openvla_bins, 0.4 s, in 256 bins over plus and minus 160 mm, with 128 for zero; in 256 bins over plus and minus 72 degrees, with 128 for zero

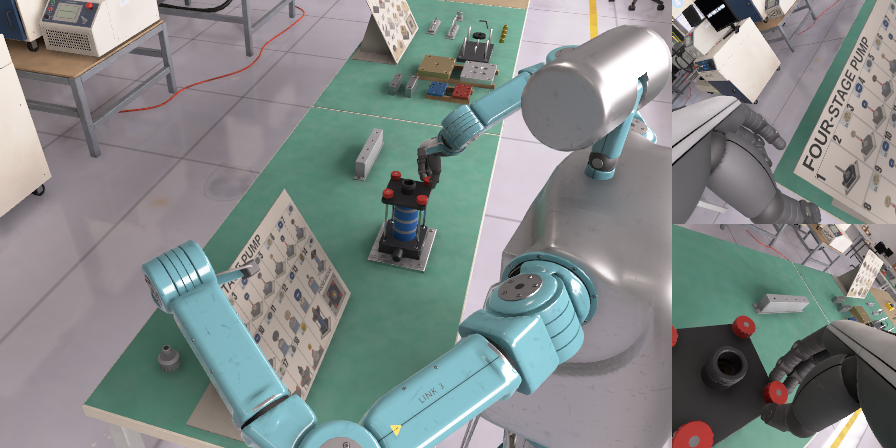R 221 -106 1429, 0 79 61, -22 -60 77, 20, tips 14 29 124, 24 65 125, 6 64 125. L -214 145 909, 11 73 68, 61 49 -62, 44, tips 15 -6 124, 15 -87 125, 6 -44 74. Base. Camera 1783, 0 -79 -62

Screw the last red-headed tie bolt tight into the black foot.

128 129 130 128 95 102 72 129 125 128 128 130 128 128 131 128 128 128 128 128 128 128 117 128 128 128 128 128 128 128 128 128 128 128 128
